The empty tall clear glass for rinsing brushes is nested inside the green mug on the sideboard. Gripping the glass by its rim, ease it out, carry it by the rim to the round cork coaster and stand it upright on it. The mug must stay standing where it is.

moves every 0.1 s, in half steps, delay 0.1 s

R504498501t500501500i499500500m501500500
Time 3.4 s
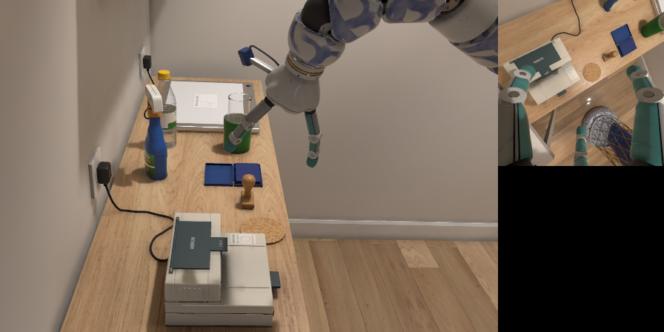C528 R514596459476591535581499558142t500418647i571541647m429541647e595546443

R501496506t500512500i490494500m510494500
R502496516500498500500
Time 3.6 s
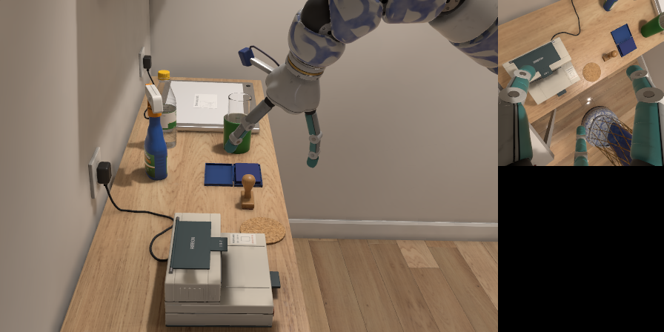C528 R514596459476591535581499558142t500419647i570541647m430541647e595546443

R501496536500496500500t500511500i491495500m509495500
R501496559500492498500t500507499i491495499m509495499
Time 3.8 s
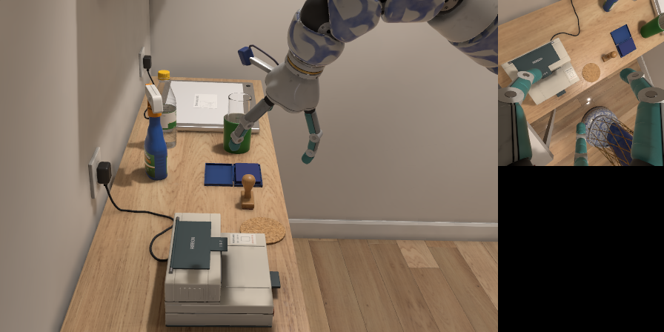C528 R514596461476591535581499559126t500429647i562535647m438535647e595546444

R502496583500486498500t500506500i491495500m509495500
R500498607503482496500t500505500i491495500m509495500
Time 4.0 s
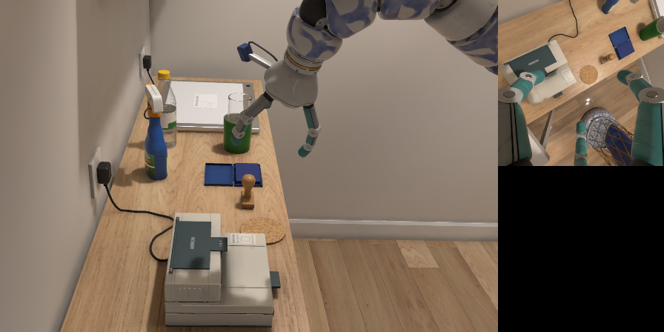C528 R513596466475591534579499561117t500433647i557533647m443533647e595546445

R500498621503478494500t500506500i490494500m510494500
R498496631503476494500t500507500i490494500m510494500
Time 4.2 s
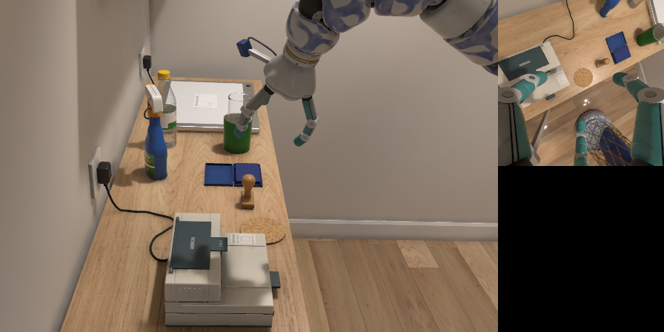C528 R513596475475591533576498565107t500436647i552530647m448530647e596547448

R498496635503472494500t500508500i490494500m510494500
R498498635505470495500t500508500i490494500m510494500
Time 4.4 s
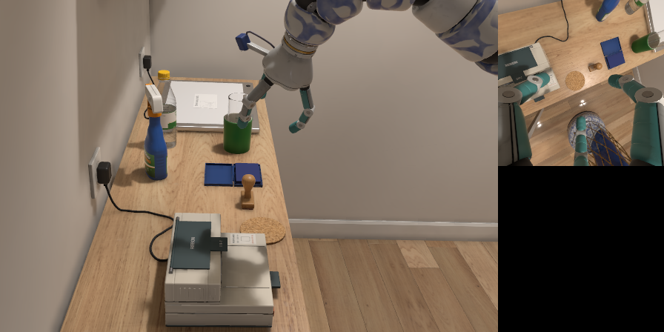C528 R513596486474591531571496571094t500441647i546526647m454526647e595547453

R500500637505470495500t500508500i490494500m510494500
R500502635505468495500t500508500i490494500m510494500
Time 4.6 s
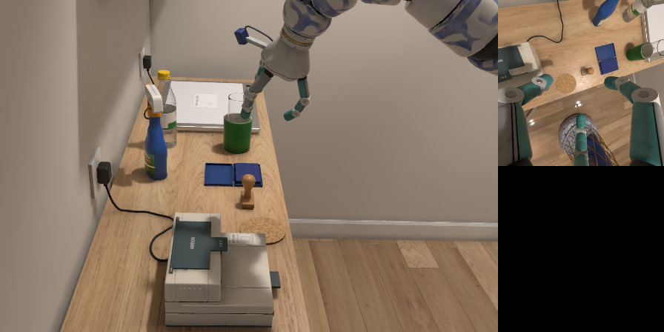C528 R512596497472591530564495576082t500445647i540523647m460523647e594548458

R498502635503468494500t500508500i491495500m509495500
R496500635503466494500t500511500i495497500m505497500
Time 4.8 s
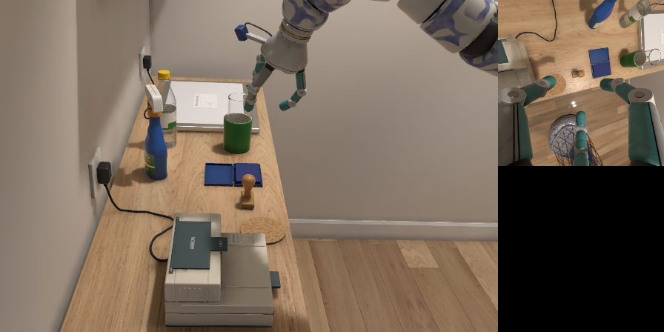C528 R512596508472592528557492582070t500450647i535520647m465520647e593548464

R496500637503466494500t500512500i496498500m504498500
R496502637503466492500t500512500
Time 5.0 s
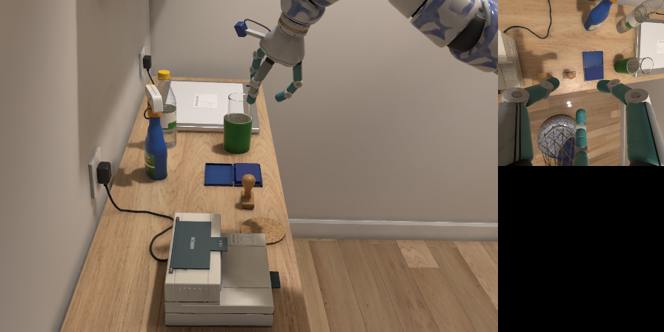C528 R511597520471592526548491587061t500457647i531518647m469518647e590548471

R496506635503466492500t500503499i493496498m507496498
R498508635503466494500t500504500i499500500m501500500
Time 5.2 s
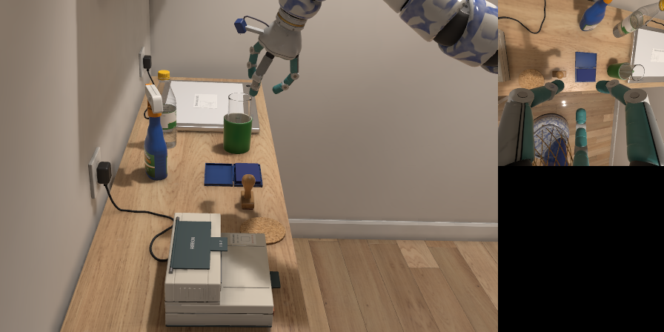C528 R511597531471593524539489591054t500464647i530517647m470517647e588548479

R498510635503466494500
R498512635503468494500
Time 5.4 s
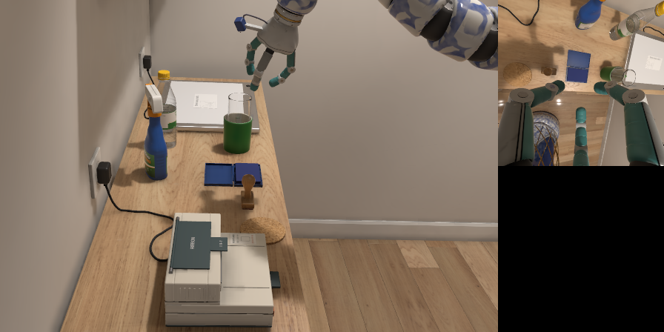C528 R510598542470593521530488595050t500464646i527516646m473516646e585549488

R496514635503470494500
R496518635503470494500i501500500m499500500
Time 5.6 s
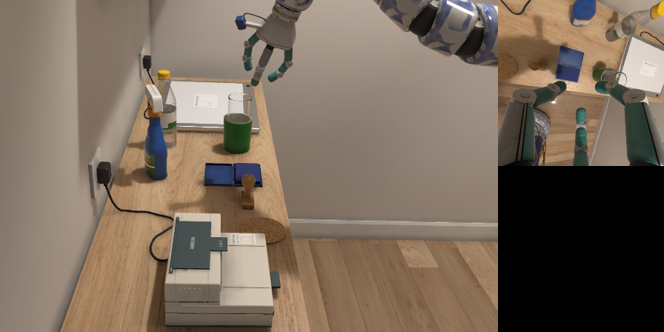C528 R510599553470593520520486597051t500466647i529517647m471517647e583549498

R494524633503472494500
R495530629503472496500
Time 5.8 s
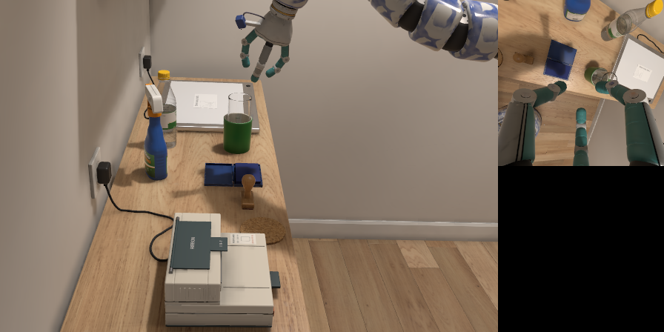C528 R509601565470594518512485598051t500466647i529517647m471517647e581550509

R494538622501476496500
R495548615501478496500
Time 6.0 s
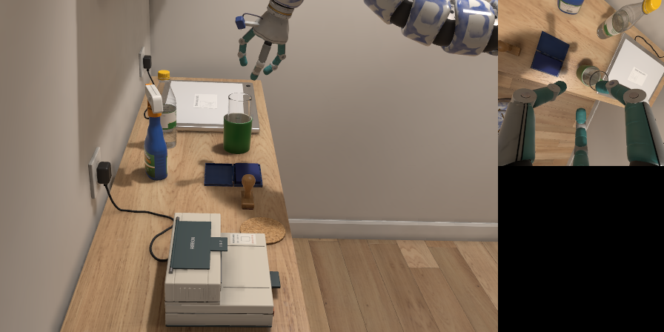C528 R508604575471594517504484599052t500466647i529517647m471517647e580551520

R494554596500484498500
R493554572e506530592
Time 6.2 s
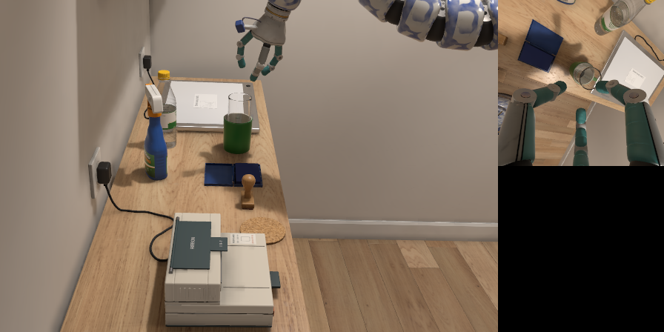C528 R507608585471595515498484599052t500466647i529517647m471517647e580552532

R495548544e507530562
R497540522
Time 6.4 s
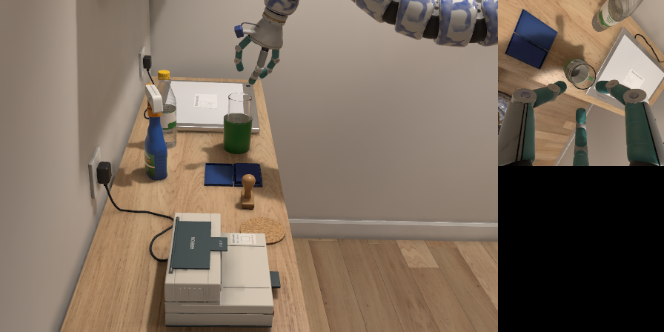C528 R506613591471595514495483598052t500466647i529517647m471517647e580554541

R499526506
hold
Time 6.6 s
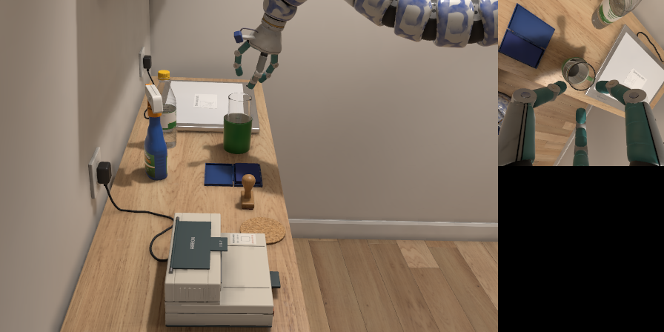C528 R506616592471595514495484599052t500466647i529517647m471517647e581556544

R502502500
hold
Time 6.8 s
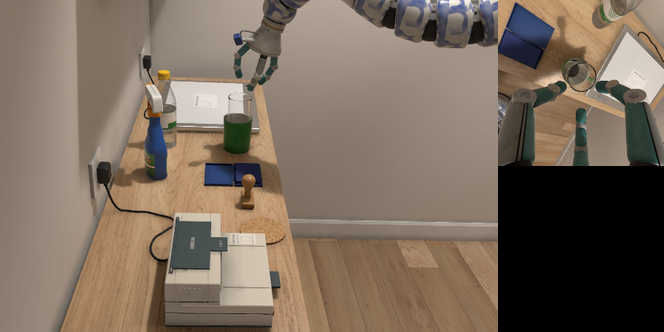C528 R506617593471595514495484599052t500466647i529517647m471517647e581557545

hold
hold
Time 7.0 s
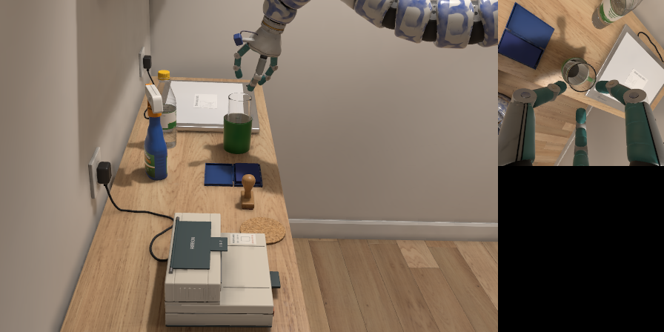C528 R506617593471595514495484599052t500466647i529517647m471517647e581557545

hold
R504494501
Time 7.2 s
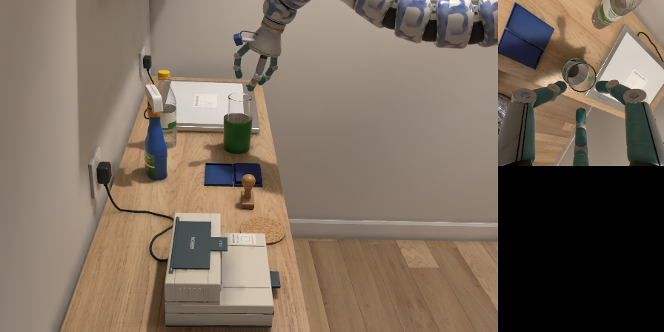C528 R506617593471595514495484599052t500466647i529517647m471517647e581557545

hold
hold
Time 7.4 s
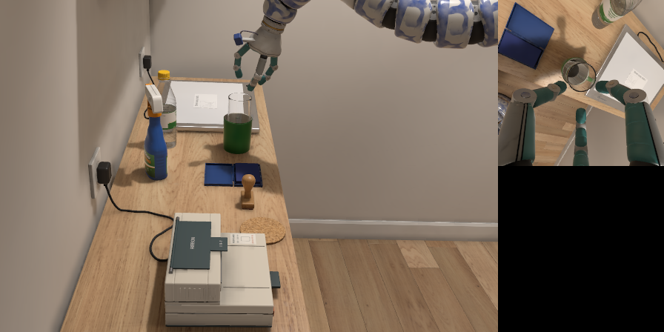C528 R506617593471595514495484599052t500466647i529517647m471517647e581557545

hold
R502498498t500502500i498499500m501499500
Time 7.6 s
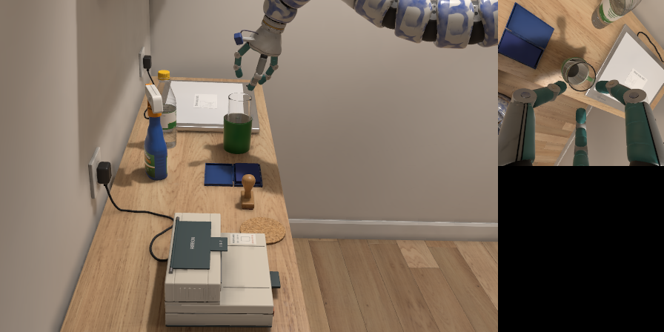C528 R506617593471595514495484599052t500466647i529517647m471517647e581557545

R503504494t500513500i489494500m511494500
R503514490
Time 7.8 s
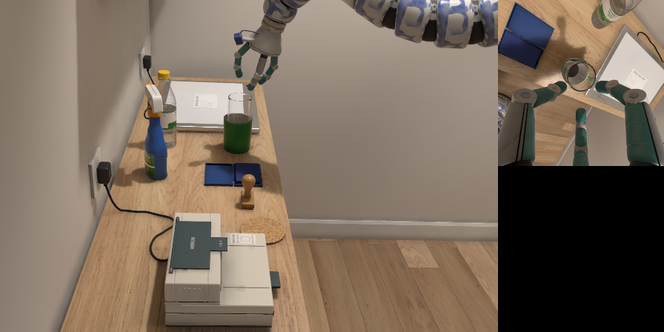C528 R506617593471595514495484599050t500467647i529516647m471517647e581557545

R506534487500498500500t500506500i495497500m505497500
R506552487t500505498i493496497m507496497
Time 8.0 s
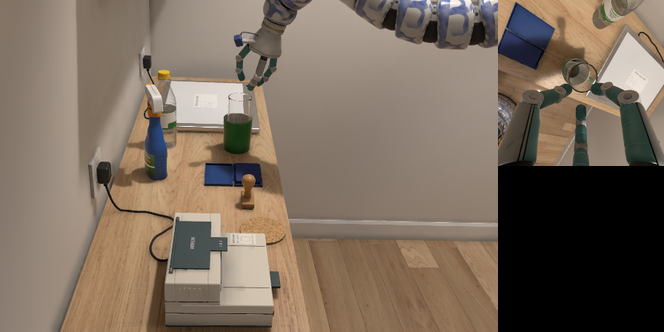C528 R506618592471595514495484599032t500477647i521512647m479512647e581558544

R506562489t500502500i497498500m503498500
R505562493t500506498i493496497m507496497
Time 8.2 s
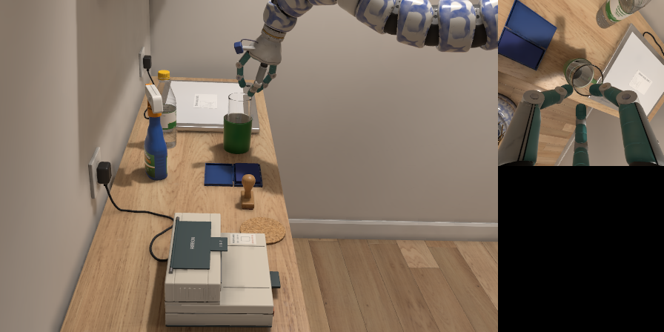C528 R506623591471595514494484599028t500478646i519511646m481511646e582560543

R503548496t500510496i489493495m512493495
R502532498t500499500i501500500m499500500
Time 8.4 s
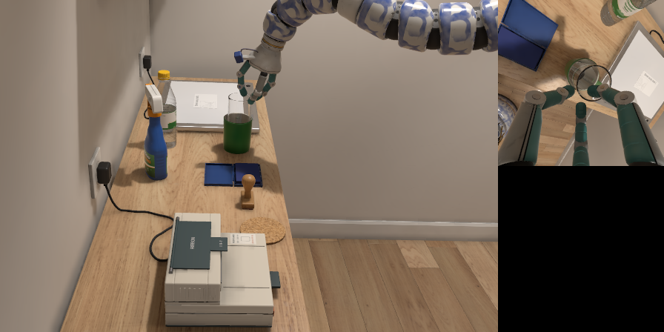C528 R506629590471595514494484599021t500481646i516509645m484509645e583563544

R502516498i504502502m496502502
R502506498t500494503
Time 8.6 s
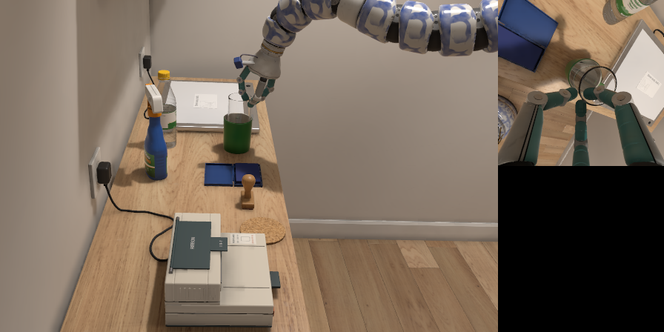C528 R506631590471595514494484598015t500484644i513507644m487507644e583564544

Ri503502502m497502502
hold
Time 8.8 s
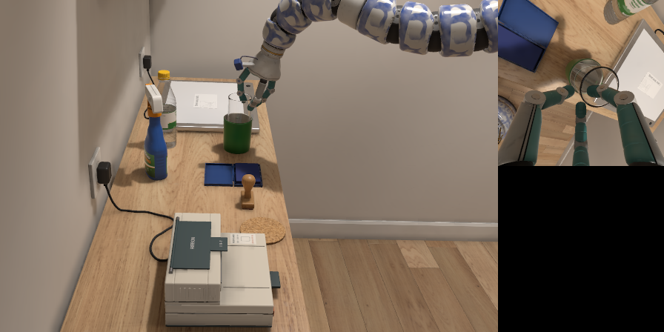C528 R506632590471595514494484598024t500480646i517510646m483510646e584565544

hold
hold
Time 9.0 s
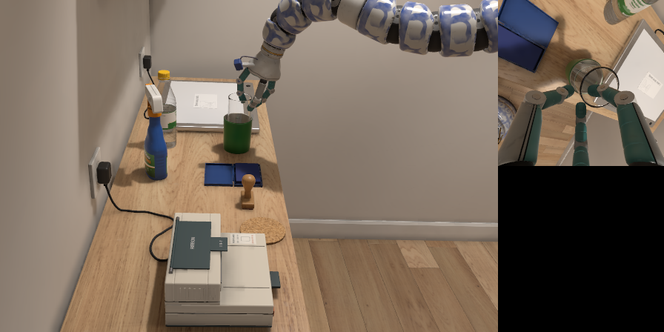C528 R506632590471595514494484598025t500479647i518510647m482510647e584565544

Rt500505500i496498500m504498500
hold
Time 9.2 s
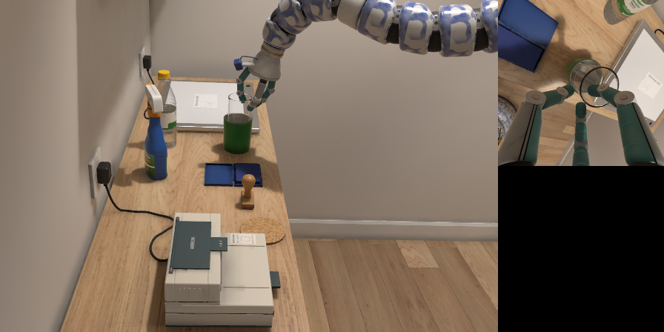C528 R506632590471595514494484599025t500479647i518510647m482510647e584565544

Rt500505500i495498500m505497500
Rt500505500i495497500m505497500
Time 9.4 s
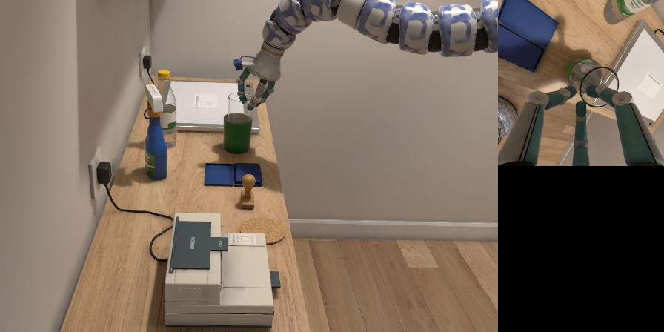C528 R506632590471595514494484599018t500484647i515509647m485509647e584565544

Rt500505500i495497500m505497500
Rt500505500i495497500m505497500
